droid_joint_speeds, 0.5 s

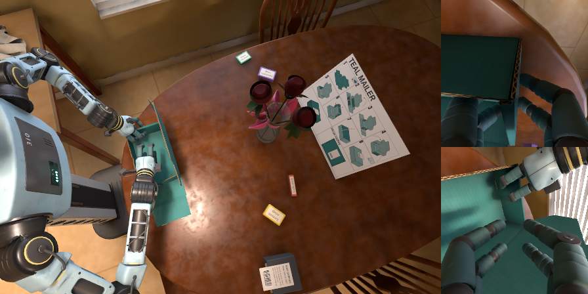R joints 28 49 -63 127 62 -41 -17, 343 19 891, 14 79 -60, 17 58 80, 22, tips 19 -19 131, 19 19 131, -19 19 131, -19 -19 131. L joints -2 50 -50 134 10 -75 -24, 314 145 783, 38 -10 -92, 1 99 -11, 5, tips 18 12 129, 19 -10 127, -19 -11 127, -19 11 129. Torso joints 713. Base. Camera 511 -301 1825, 10 25 -96, 94 -34 1

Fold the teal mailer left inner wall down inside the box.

[0.03, -0.78, -0.15, -0.74, -0.17, 0.32, -0.15, 0.80, 0.000, 0.000, 0.000, 0.000, 0.000, 0.000, 0.000, 0.000, 0.000, 0.000, 0.000, 0.000, 0.00, 0.00, 0.00, 0.00, 0.00, 0.00, 0.00, 1.00, 0.000, 0.000, 0.000, 0.000, 0.000, 0.000, 0.000, 0.000, 0.000, 0.000, 0.000, 0.000, 0.000, 0.000, 0.000, 0.000]
